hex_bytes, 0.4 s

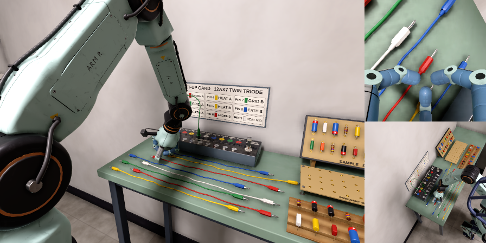R -99 406 741, -34 88 33, 30 -23 93, 17, tips 0 -16 132, 14 9 132, -14 9 132. Base. Camera 428, -1 34 94, 100 3 0

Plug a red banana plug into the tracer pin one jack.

8007958A57917A5921E16800800800800800800800800800800800800
